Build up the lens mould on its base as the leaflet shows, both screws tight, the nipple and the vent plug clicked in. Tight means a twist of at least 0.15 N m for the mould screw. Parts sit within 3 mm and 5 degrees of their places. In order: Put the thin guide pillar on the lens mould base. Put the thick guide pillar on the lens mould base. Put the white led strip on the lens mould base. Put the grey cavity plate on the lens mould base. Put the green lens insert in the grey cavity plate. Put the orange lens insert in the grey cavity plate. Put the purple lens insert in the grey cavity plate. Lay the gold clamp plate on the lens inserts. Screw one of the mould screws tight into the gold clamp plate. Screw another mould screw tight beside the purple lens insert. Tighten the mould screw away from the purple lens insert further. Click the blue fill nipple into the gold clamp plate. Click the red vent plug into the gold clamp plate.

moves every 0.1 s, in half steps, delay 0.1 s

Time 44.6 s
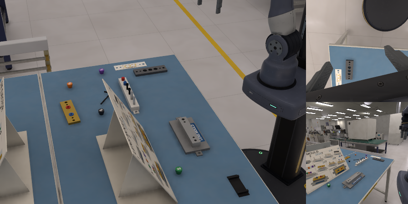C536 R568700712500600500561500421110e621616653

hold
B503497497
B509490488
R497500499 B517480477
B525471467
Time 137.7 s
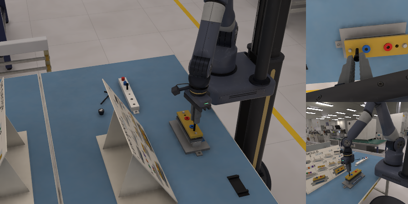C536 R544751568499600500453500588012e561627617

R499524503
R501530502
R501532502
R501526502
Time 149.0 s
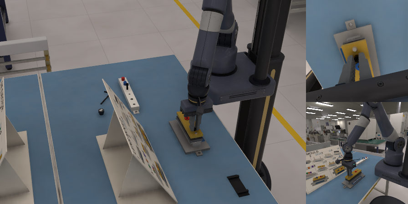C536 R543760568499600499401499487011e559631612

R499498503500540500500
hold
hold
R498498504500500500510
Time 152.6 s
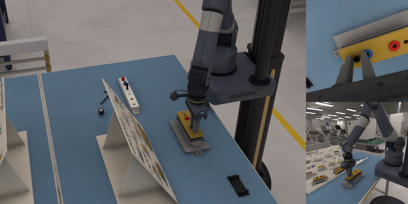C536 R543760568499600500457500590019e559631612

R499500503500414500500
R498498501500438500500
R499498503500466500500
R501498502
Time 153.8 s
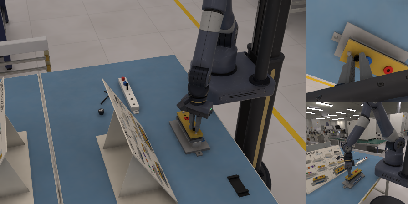C536 R543760568499600500417500556012e559631612

R498498501498600501500
R498498501498604501500
R498498501497606499500
R498500501497604499500
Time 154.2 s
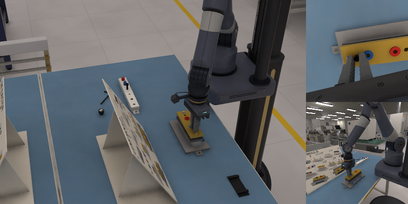C536 R544760568499600500477500597012e559631612

R497500502499606498500
R498498504500604500500
R498498504498604501500
R499498503498606501500
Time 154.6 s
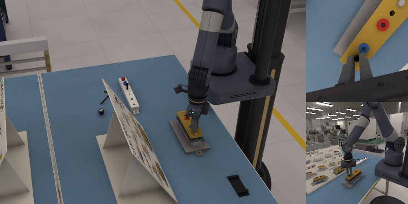C536 R543760568499600500552501585012e559631612

R499498503499606498500
R499498503499606498500
R499498503499604498500
R499498503500604500500
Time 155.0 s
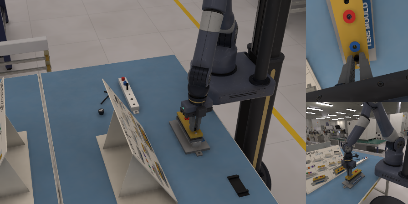C536 R543760568499600499598501522012e559631612

R499498503500604500500
R499500503498604501500
R499500503497604499500
R499500503497604499500
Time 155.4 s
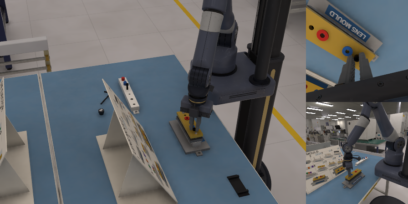C536 R543760568498600499585501447012e559631612

R499498503499606498500
R499498503499604498500
R499498503499604498500
R499498503500604500500
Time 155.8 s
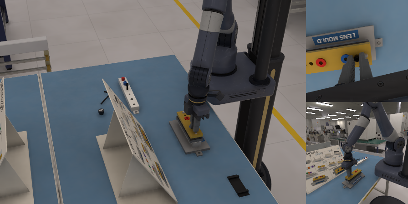C536 R543760568499600499523500403012e559631611

R499498503498606501500
R499498503498606501500
R499498503497604499500
R499498503499604498500
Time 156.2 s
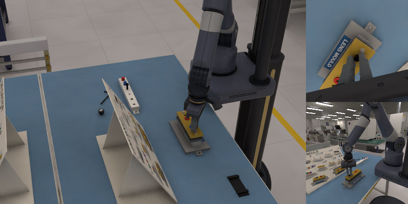C536 R543760568498600500447499415012e559631612

R499498503499604498500
R498498501497604499500
R498498501498604501500
R498498501500598500500
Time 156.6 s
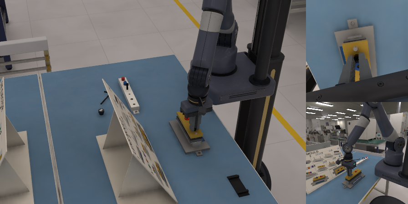C536 R543760568499600499402499478011e559631611

R498498501500562500500
hold
hold
hold
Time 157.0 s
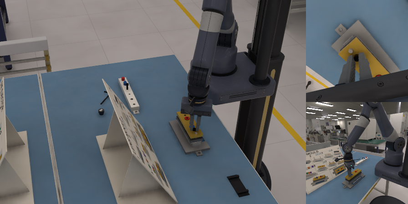C536 R543760568499600500401499515011e559631611

R498498501498500501510
R498498501498500501508
hold
R500500500500498500500
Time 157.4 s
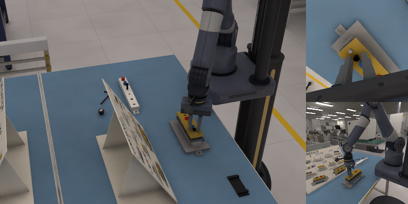C536 R543760568499600499401499516019e559631612

R501500502500474500500
R499498503500432500500
R499498503501402502500
R501498502501394502500
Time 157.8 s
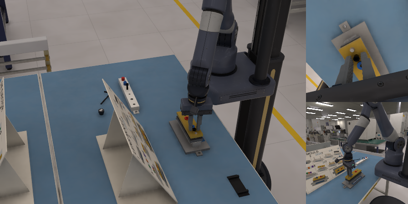C536 R543760568499600499404499472019e559631612

R501500502501392502500
R499500503502392499500
R499498503502392499500
R500498500501392502500
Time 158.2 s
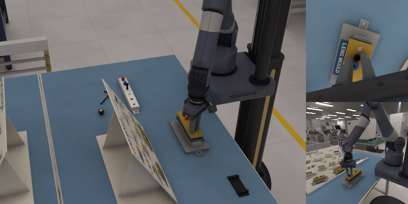C536 R543760568499600500454499411019e559631612

R501498502501390502500
R501500502500390500500
R499498503502392499500
R498498501503394501500
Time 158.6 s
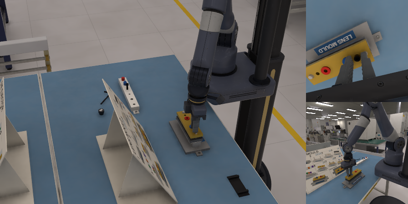C536 R543760568499600499534500406019e559631612

R500498500501392502500
R501500502501392502500
R499500503500392500500
R499498503502392499500
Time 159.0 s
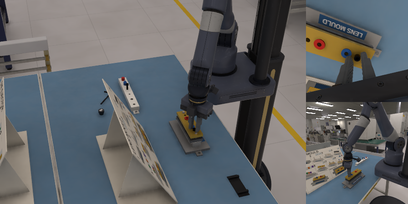C536 R543760568499600499591501459019e559631611

R499498503501390502500
R501498502501392502500
R501498502501392502500
R500498500501392502500
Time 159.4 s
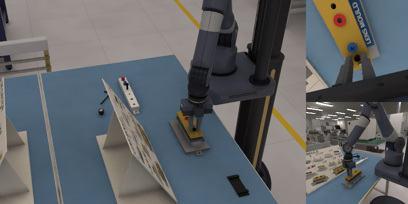C536 R543760568499600499592502539019e559631612

R499500503503392501500
R499500503502392499500
R499498503500392500500
R501498502501390502500
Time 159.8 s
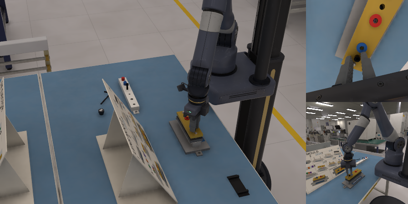C536 R543760568499600499536501593019e559631612

R501498502501392502500
R498500501500394500500
R499500503500392500500
R501498502501392502500
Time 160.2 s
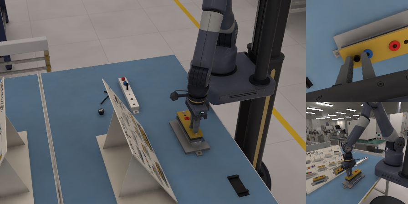C536 R543760568499600499456500590019e559631612

R501498502501404502500
R498498501501424502500
R498498501500452500500
hold
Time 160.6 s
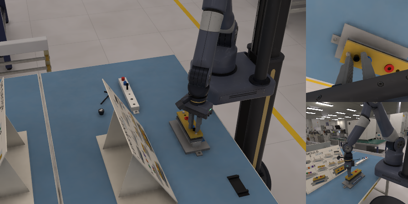C536 R543760568499600499415499552019e559631612

R501500502500496500500
hold
R499500503500500500481
R499498503
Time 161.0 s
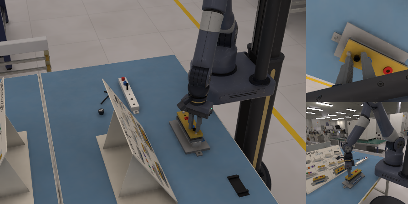C536 R543760568499600499414499550018e559631612

hold
hold
R499498503500524500500
R499498503500566500500
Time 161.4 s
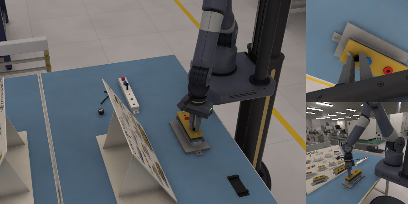C536 R543760568499600499417499556012e559631612

R499498503500596500500
R499498503497602499500
R499498503497604499500
R499498503499606498500
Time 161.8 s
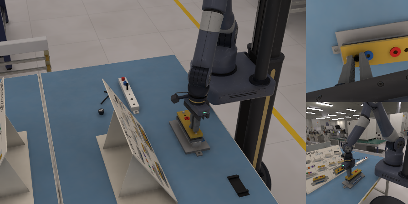C536 R543760568499600499477501597012e559631612

R499498503500604500500
R499498503500604500500
R499498503499604498500
R499498503497604499500
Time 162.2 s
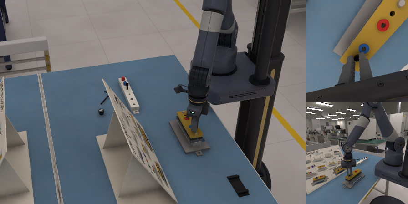C536 R543760568499600499553501585012e559631612

R499498503498604501500
R499498503500604500500
R499498503499604498500
R499498503497604499500
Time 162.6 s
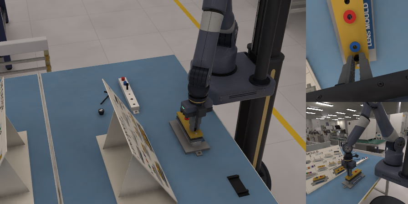C536 R543760568499600499597501523012e559631611

R498498501498606501500
R498498501500604500500
R498498501499604498500
R498498501497604499500
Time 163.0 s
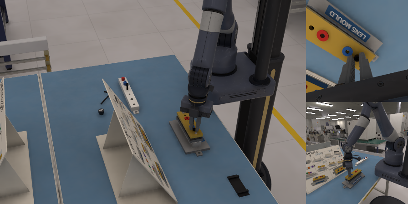C536 R543760568499600500585501447012e559631611

R498498501498606501500
R498498501498604501500
R498498501497604499500
R498498501497604499500
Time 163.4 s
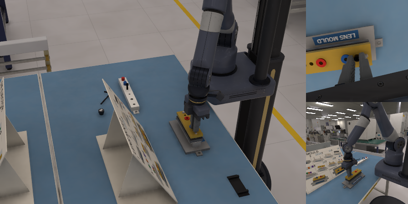C536 R544760568499600499523500403012e559631611

R498498504499606498500
R499498503500606500500
R499498503498604501500
R501498502498604501500
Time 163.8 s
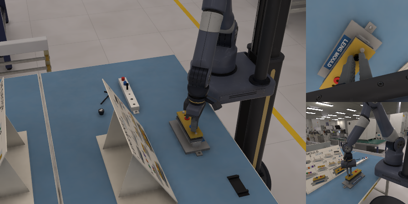C536 R543760568499600500447499415011e559631611

R501498502497604499500
R500498500497606499500
R498498501497606499500
R498498501497604499500
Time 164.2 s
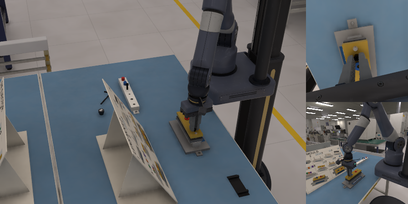C536 R543760568499600500402499478011e559631611

R498498501497580499500
R498498501500538500500
R498498501500510500500
hold
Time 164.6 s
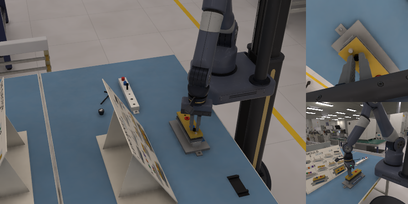C536 R543761568499600500401499515011e559631611

hold
R498498501498500501510
R498498501498500501508
hold
hold
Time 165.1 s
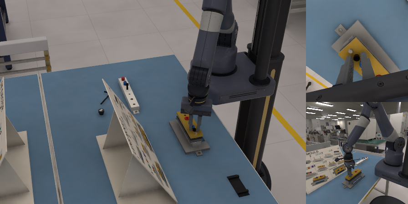C536 R543760568499600499401499515019e559631612

R501498502500476500500
R501498502501436502500
R498498501501410502500
R498498501503402501500
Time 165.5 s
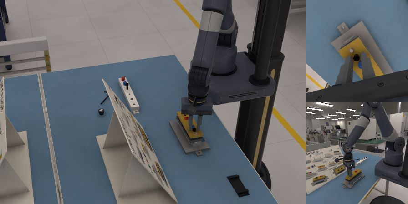C536 R543760568498600499401498484019e559631612

R501500502502398499500
R501500502500400500500
R499498503501400502500
R499498503501400502500
